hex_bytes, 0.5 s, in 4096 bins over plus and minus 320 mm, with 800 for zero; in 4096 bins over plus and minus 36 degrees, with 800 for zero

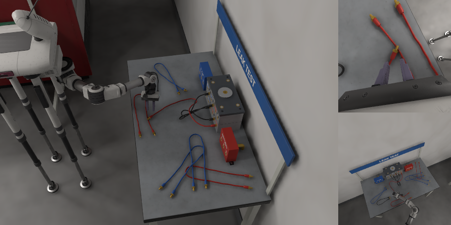R -149 1563 1350, -3 94 -35, -100 0 9, 29. Base. Camera 1621, -1 76 64, 100 2 0

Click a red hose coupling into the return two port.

81279D80A5509CDD76BD0800800800
